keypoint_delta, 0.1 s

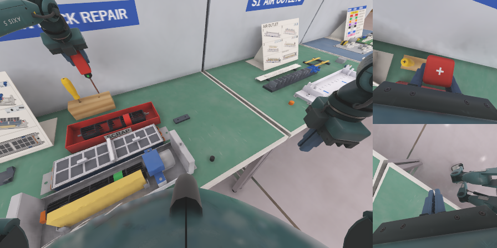R 319 314 213, 0 100 0, -18 0 -98, 4. L -434 240 575, -21 87 44, 87 -3 49, 42. Base. Head 0 47. Camera 496, 0 73 68, 100 0 0

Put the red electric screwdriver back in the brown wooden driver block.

R500500500501500504499500495 L494498504490500497508499506 B500500500 E501500
